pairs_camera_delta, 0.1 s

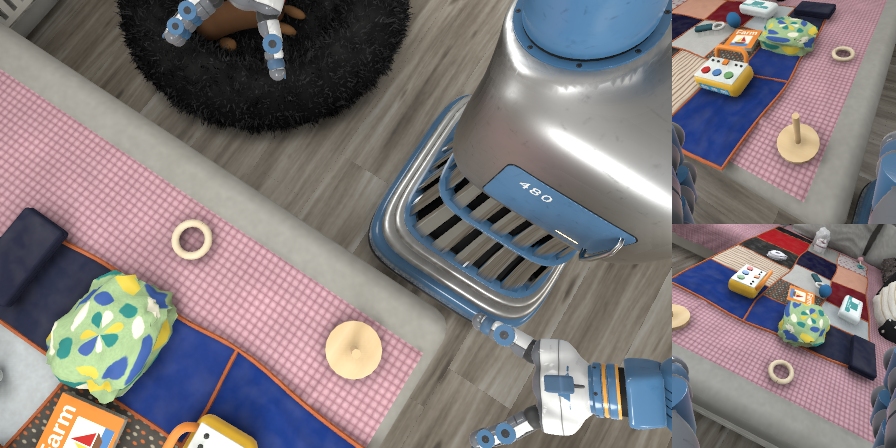R -147 -241 636, -32 93 21, -94 -28 -18, 115, tips 0 -72 116, 15 70 117, -15 70 117. L 195 199 594, -86 7 50, 7 -96 26, 115, tips 0 72 116, 15 -71 117, -15 -71 117. Camera 939, 0 -20 -98

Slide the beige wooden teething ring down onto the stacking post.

R: position x=+0 y=+4 z=+21 rotation rx=+0.0 ry=+0.1 rz=+0.0 | L: position x=+0 y=+4 z=+21
